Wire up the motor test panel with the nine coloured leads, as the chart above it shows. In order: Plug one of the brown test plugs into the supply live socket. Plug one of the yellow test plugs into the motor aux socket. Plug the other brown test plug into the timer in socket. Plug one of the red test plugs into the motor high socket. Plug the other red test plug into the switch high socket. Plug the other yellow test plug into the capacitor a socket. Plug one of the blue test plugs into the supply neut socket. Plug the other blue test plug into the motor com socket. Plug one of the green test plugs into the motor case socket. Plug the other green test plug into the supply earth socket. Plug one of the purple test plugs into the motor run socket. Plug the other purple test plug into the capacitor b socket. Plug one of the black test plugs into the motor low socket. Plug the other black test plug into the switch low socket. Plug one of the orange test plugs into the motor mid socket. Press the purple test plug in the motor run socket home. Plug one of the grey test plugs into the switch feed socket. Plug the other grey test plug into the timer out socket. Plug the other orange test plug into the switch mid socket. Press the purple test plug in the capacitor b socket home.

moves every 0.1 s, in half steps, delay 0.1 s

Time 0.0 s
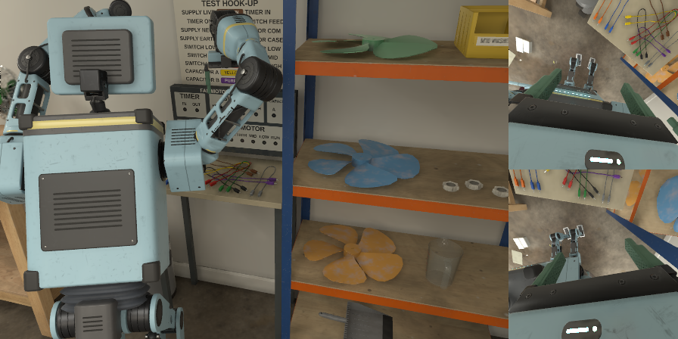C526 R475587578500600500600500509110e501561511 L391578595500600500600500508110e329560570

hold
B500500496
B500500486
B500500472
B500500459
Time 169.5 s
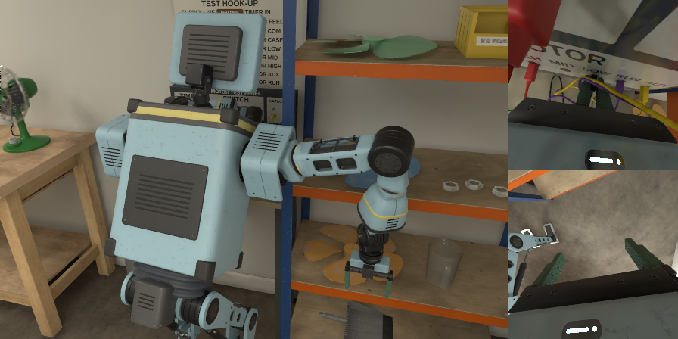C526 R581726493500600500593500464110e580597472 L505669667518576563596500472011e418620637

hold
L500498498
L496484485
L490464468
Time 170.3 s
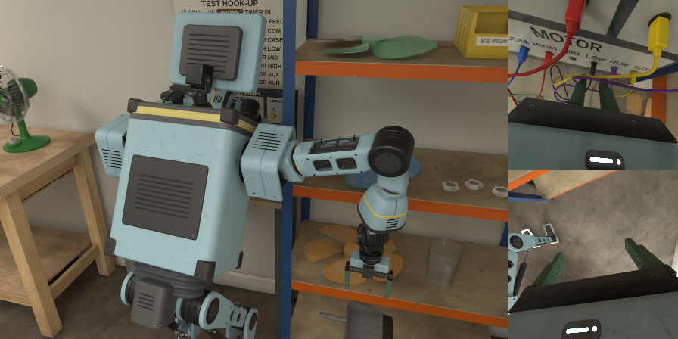C526 R581726493500600500593500464110e580597472 L500656652522575562594500467024e414612638

L475516428500556500500
L479526445500574500500
L482530453500582500500e402522511
L482530453500584500500e405516503
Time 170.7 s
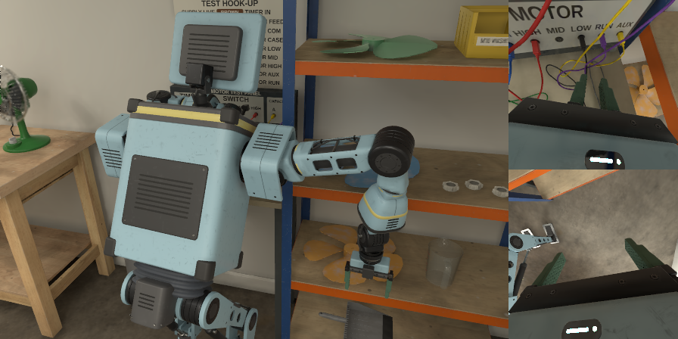C526 R581726493500600500593500464110e580597472 L495661637552575541561501421024e396615640

L482530453498586500500
L482530455498584500500
L485526460498576498500e448500493
L487522464500568498500e469490494
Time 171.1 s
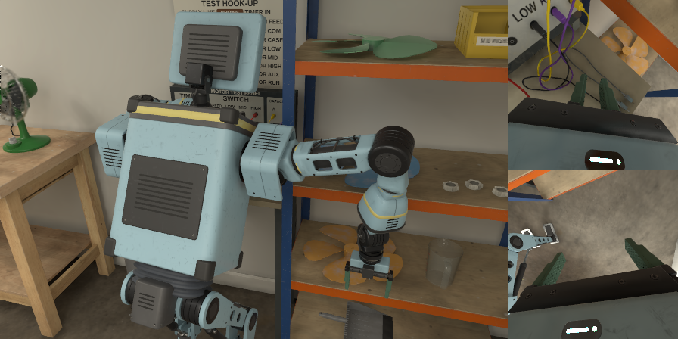C526 R581726493500600500593500464110e580597472 L492667629566575509513500401024e381618640

L488520468500562498500e476504497
L486522468498560500500
L486522468498560500500e496546501
L486520466500564500500e506570501
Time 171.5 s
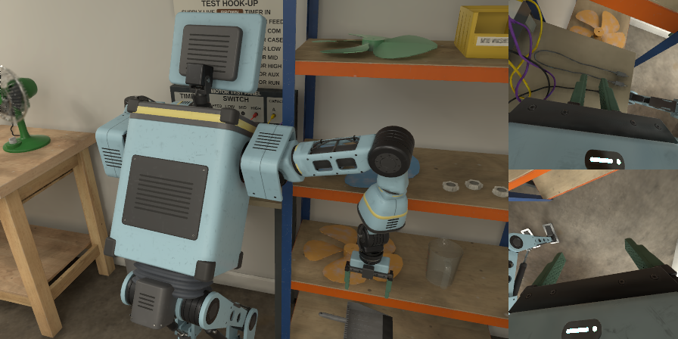C526 R581726493500600500593500464110e580597472 L488672621562575475463500407024e378622639

L483526459500572500500e522572501
L484526455500578498500e538552501
L484528455500580498500e550538503
L485522464500570498500e554528501
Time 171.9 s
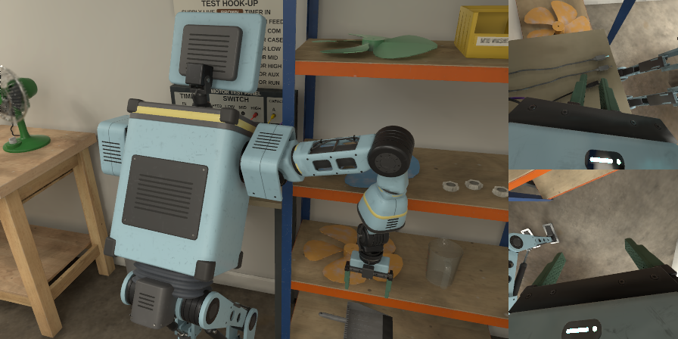C526 R581726493500600500593500464110e580597472 L485677612539574446419500442024e385634640

L487516474500548500500e540516501
L494508485500528500500
L497506492500514500500
hold
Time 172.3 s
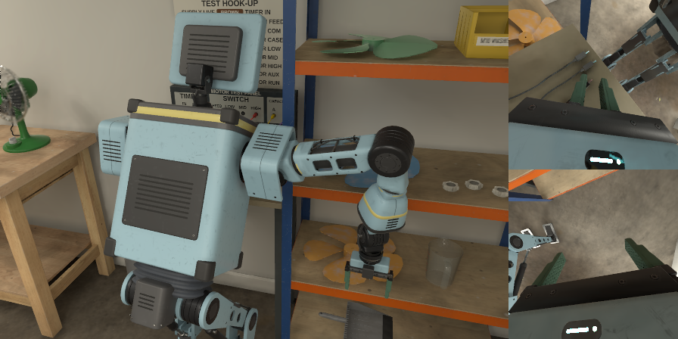C526 R581726493500600500593500464110e580597472 L483679609528574439409500458024e391637640

hold
L502506502500512500497
L503510504500524500500
L505516507500534502500
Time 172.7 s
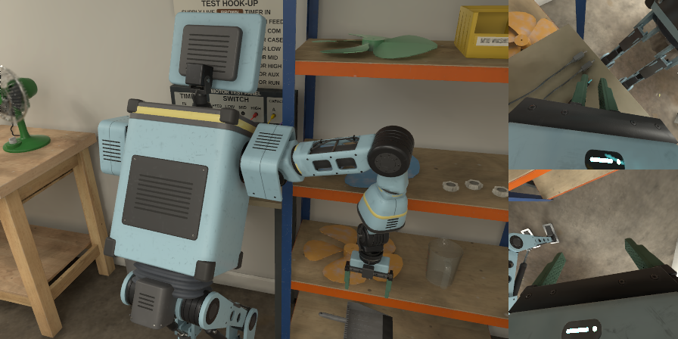C526 R581726493500600500593500464110e580597472 L484680609523574437406500466021e394638640

L505518507502540502500
L505520507502542500500e561500494
L505520507500542500500e562496492
L505520509500542500500e564502488
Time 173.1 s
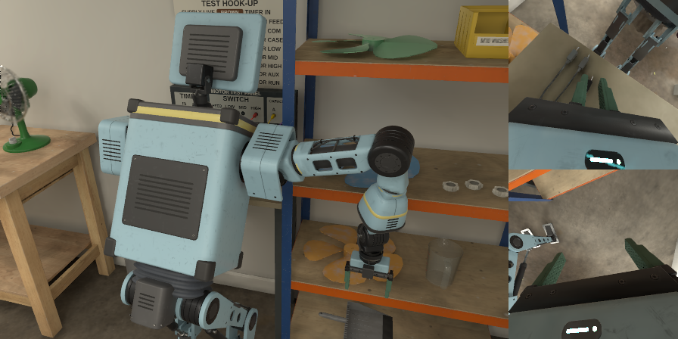C526 R581726493500600500593500464110e580597472 L485684611502574433400500497021e408638638

L505522507502540500500e562504486
L505530505502534500500
L504538503502524500500
L500538500500512500500
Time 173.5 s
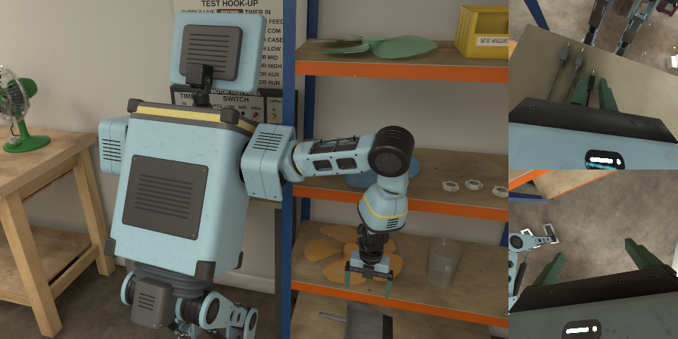C526 R581726493500600500593500464110e580597472 L486690612485574435402500522021e419640635

L498530500
L500516498
hold
hold
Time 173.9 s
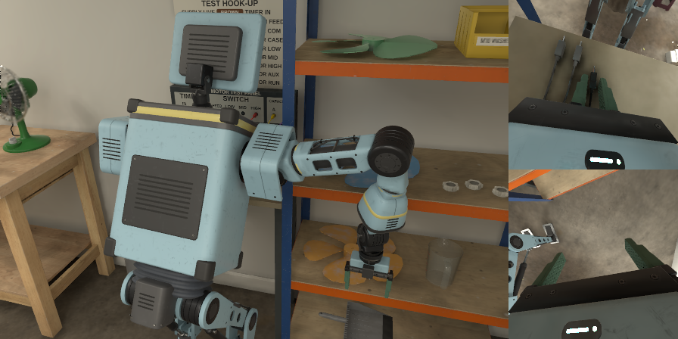C526 R581726493500600500593500464110e580597472 L486694612484574435403500523020e419643634

hold
L500502500500500500480
hold
hold
hold
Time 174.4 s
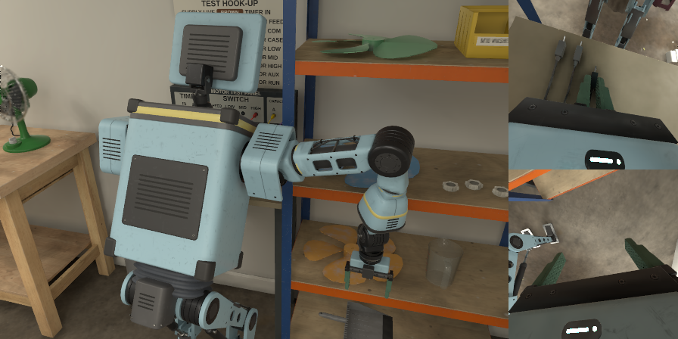C526 R581726493500600500593500464110e580597472 L486694612484574435403500523011e419643634

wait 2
L496488485
L490472468
L482464439e472484512
L476458420500498500500e466484512
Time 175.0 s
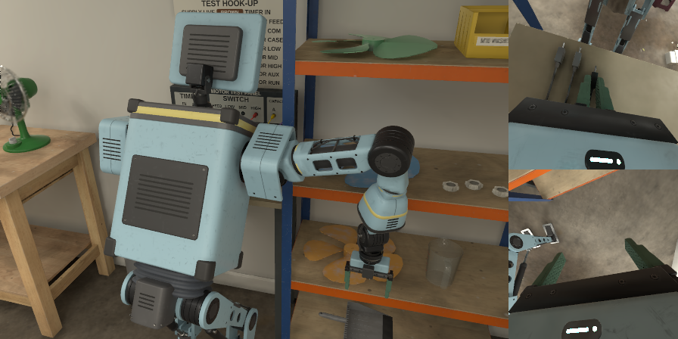C526 R581726493500600500593500464110e580597472 L484689605484575435403500523011e416641636

L477436442500486500500e458474514
L484414484500468500500e443462519
L485422522498444500500e417468519
L484444546498424500500e387472515
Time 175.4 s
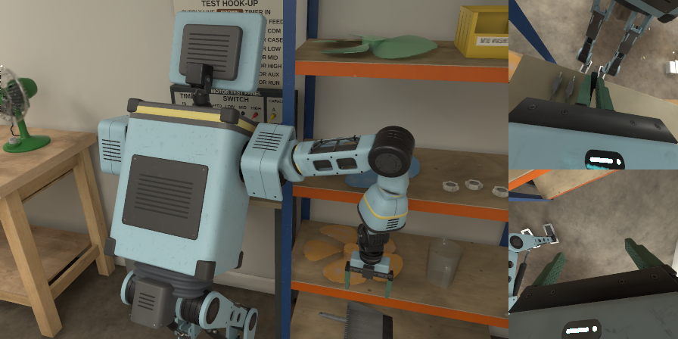C526 R581726493500600500593500464110e580597472 L480674599499575434400500501011e403634639

L484458558498414500500
L484460560500408500500
L479460564506392501500e360466487
L468458570510376501500e343450479
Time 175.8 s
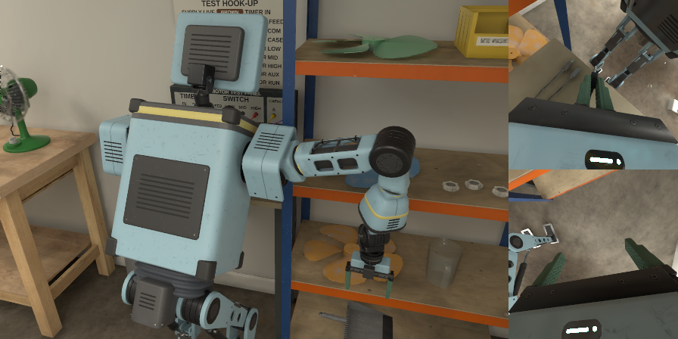C526 R583726493499600499593500464110e580597472 L481665608523569432407495463011e390632640

L486498500502498498500 B500500500
hold
L495500507
hold
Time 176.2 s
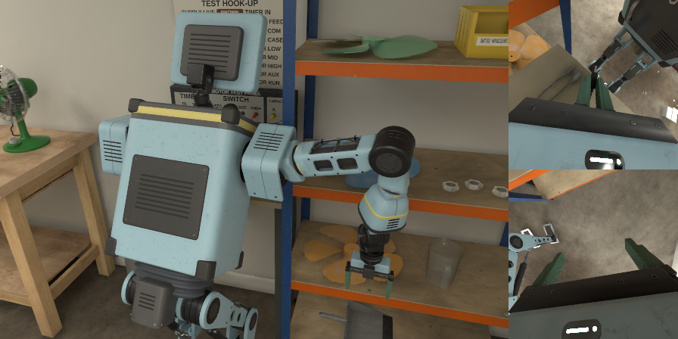C526 R582726493500600500593500464110e580597472 L480665608518568428404495472011e394633640

hold
hold
L495500505
L497502508
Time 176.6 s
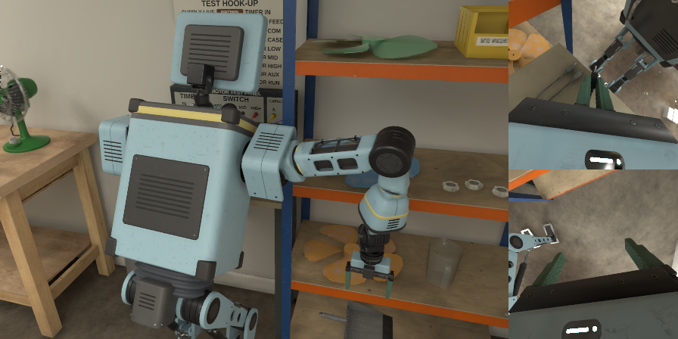C526 R582726493500600500593500464110e580597472 L481665608518568429404495471011e394633640

L497502508
L497502508
L499500506
L499500506
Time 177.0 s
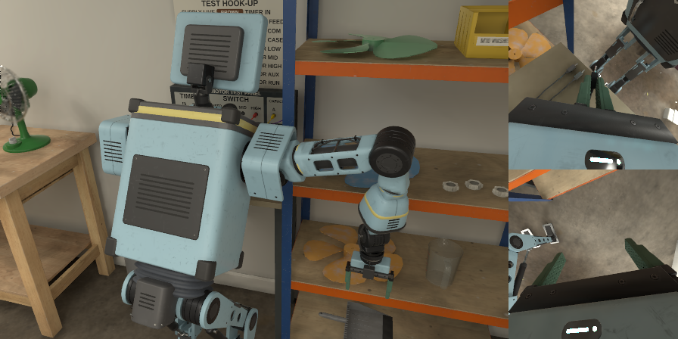C526 R582726493500600500593500464110e580597472 L481665608519568429405495470011e394633640

L499502508
L499502508
L499502506
hold
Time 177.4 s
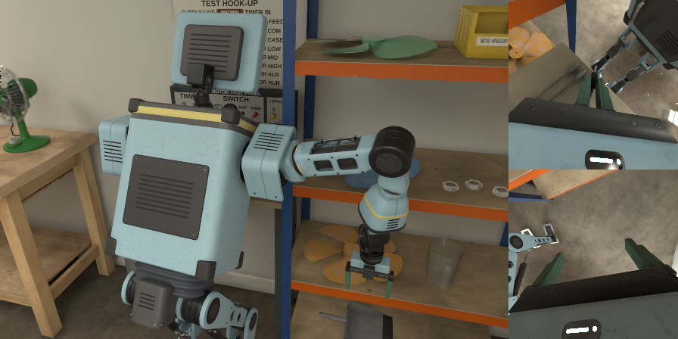C526 R582726493500600500593500464110e580597472 L482666608520568430405496468011e394633640

hold
L495500505
hold
hold
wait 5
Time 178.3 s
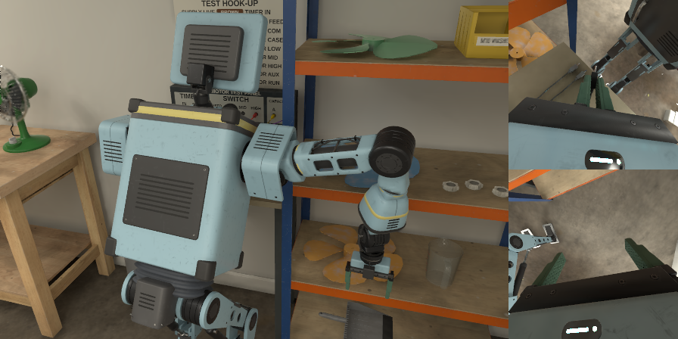C526 R582726493500600500593500464110e580597472 L482666608521568430405496468011e394633640

hold
hold
hold
hold
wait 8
